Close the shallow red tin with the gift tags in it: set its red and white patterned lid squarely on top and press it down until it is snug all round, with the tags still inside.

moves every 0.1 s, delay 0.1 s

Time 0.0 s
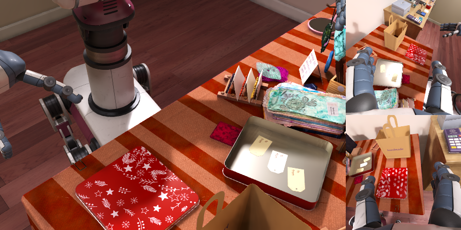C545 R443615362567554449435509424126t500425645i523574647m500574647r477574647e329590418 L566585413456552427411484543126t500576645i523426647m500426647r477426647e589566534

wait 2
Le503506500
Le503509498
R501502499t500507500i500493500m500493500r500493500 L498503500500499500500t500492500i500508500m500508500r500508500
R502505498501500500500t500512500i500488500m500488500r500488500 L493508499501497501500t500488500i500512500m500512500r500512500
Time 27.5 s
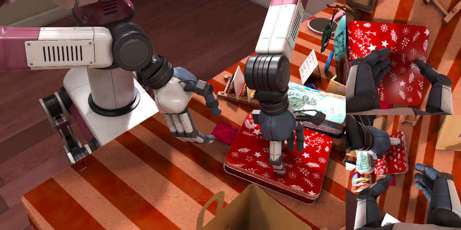C545 R519636382563578496455531416050t500465645i523533646m500533646r477533647e404582374 L567666384533593486454503411059t500540645i523462647m500462647r477460650e569581463

L498467519r500503497
L497468529r500504497
L497470537e519479532
L496473544r500501499
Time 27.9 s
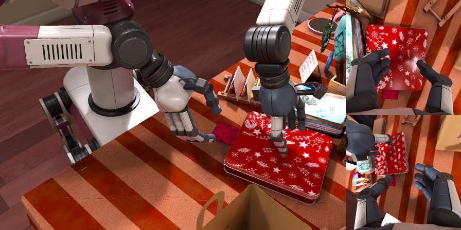C545 R519636382563578495455531416050t500465645i523533646m500533646r477533647e404581374 L566652392533593483454500411059t500540645i523462647m500462647r477461648e574571471

L495476547
L495477548
L496480546
L497484539
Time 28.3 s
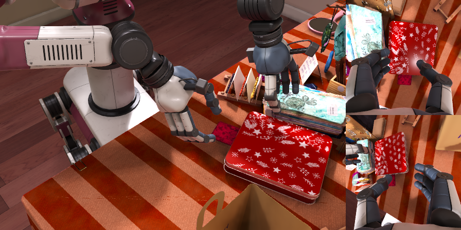C545 R519636382563577495455531416050t500465645i523533646m500533646r477533647e404582374 L564640411533592482454499411059t500540645i523462647m500462647r477462647e581563488

L497488531
L498492521
L499496512
L500499505
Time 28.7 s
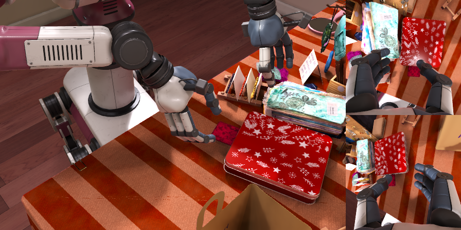C545 R519636382563578495455531416050t500465645i523533646m500533646r477533647e404582374 L563634425533593482454499411059t500540645i523462647m500462647r477462647e585559500

hold
L500501500
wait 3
L500502500
hold
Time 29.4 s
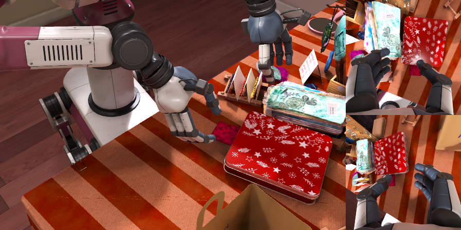C545 R519636382563578495455531416050t500465645i523533646m500533646r477533647e404582374 L563634426533593483455500411059t500540645i523462647m500462647r477462647e585559501

hold
hold
hold
hold
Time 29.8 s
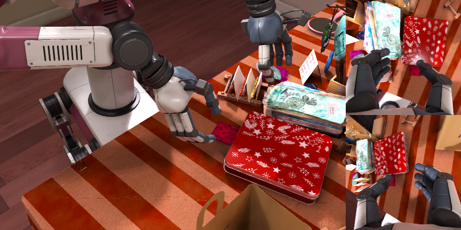C545 R519636382563578495455531416050t500465645i523533646m500533646r477533647e404582374 L563634426533593483454500411059t500540645i523462647m500462647r477462647e585559501

hold
hold
hold
hold
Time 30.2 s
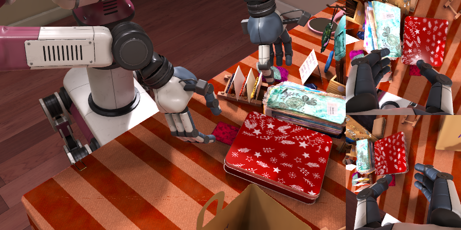C545 R519636382563578495455531416050t500465645i523533646m500533646r477533647e404582374 L563634426533593483454500411059t500540645i523462647m500462647r477462647e585559501

done
